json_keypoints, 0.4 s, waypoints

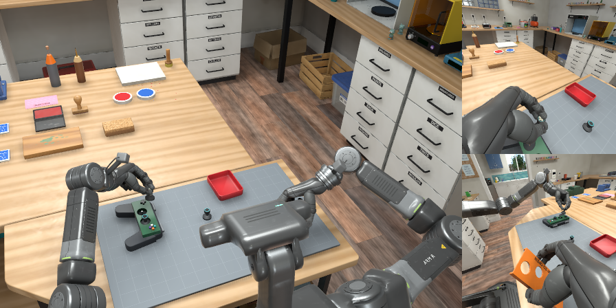R 354 -270 1001, -47 47 -74, 71 70 0, 53, tips 16 13 124, 24 81 126, 7 81 126, -10 43 55, -22 42 51. L 669 4 981, -24 -59 -77, -93 38 0, 6, tips 16 -36 124, 23 -53 125, 6 -62 126, -10 -40 59, -21 -39 53. Base. Camera -254 264 1841, 69 -39 -61, -47 -88 3
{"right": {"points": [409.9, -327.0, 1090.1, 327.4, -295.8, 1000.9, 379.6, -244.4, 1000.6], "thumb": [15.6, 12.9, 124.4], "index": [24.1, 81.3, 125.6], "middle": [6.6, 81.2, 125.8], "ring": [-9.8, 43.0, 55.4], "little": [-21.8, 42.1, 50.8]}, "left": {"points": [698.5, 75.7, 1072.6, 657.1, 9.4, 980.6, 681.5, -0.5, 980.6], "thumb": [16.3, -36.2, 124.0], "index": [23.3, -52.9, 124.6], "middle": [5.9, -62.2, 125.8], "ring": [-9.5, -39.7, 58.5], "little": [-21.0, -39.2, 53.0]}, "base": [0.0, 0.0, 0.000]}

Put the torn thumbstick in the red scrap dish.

{"right": {"points": [410.2, -327.4, 1089.9, 333.1, -290.9, 1000.6, 374.6, -250.1, 1000.4], "thumb": [16.6, 27.0, 123.1], "index": [23.2, 74.7, 125.2], "middle": [6.6, 73.8, 124.6], "ring": [-10.0, 42.9, 55.0], "little": [-21.3, 42.1, 51.1]}, "left": {"points": [683.7, -18.4, 1070.9, 658.9, -92.0, 978.8, 678.5, -96.0, 978.9], "thumb": [15.2, -47.2, 120.0], "index": [22.8, -50.9, 123.9], "middle": [6.0, -52.4, 122.1], "ring": [-10.5, -41.4, 56.7], "little": [-21.0, -40.2, 51.8]}}
